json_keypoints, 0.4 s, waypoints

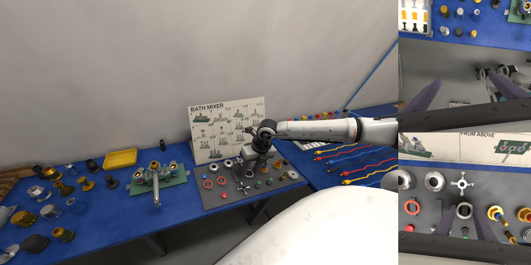R 338 -427 28, 0 0 -100, -33 -94 0, 46. L 319 360 312, 0 0 -100, 0 -100 0, 128. Base. Head -30 40. Camera 144 -42 577, 66 -38 -64, -50 -87 0
{"right": {"points": [337.9, -427.1, 148.1, 349.3, -395.7, 28.2, 327.4, -458.0, 28.0]}, "left": {"points": [319.4, 359.6, 431.7, 319.6, 285.6, 311.7, 319.3, 433.6, 311.6]}, "base": [0.0, 0.0, 0.000], "head": [-0.521, 0.699]}

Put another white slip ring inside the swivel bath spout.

{"right": {"points": [340.9, -421.8, 166.1, 351.7, -392.2, 46.2, 330.9, -451.0, 46.0]}, "base": [-0.7, 0.0, 0.000], "head": [-0.519, 0.699]}
